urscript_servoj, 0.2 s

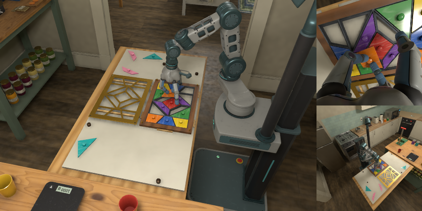R joints 65 -86 7 122 0 51 -12, 426 -40 928, 1 0 -100, 85 53 1, 12, tips 0 -15 156, 97 0 156, 0 15 157, -98 0 156. Torso joints 573. Base. Camera 242 1056 1894, 16 -70 -70, -98 -22 0
servoj([1.1410, -1.4986, 0.1235, 2.1207, 0.0013, 0.8880, -0.2009])
rq_move(236)
set_thumb([0.000, -0.015, 0.156])
set_index([0.097, 0.000, 0.156])
set_middle([0.000, 0.015, 0.157])
set_ring([-0.098, 0.000, 0.156])
set_torso([0.573])
set_base([0.000, 0.000, 0.0000])

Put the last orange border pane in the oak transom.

servoj([1.2425, -1.5210, 0.0211, 2.2457, 0.0000, 0.8736, -0.2006])
rq_move(255)
set_thumb([0.000, -0.010, 0.154])
set_index([0.097, 0.000, 0.155])
set_middle([0.000, 0.005, 0.152])
set_base([0.000, 0.000, 0.0002])
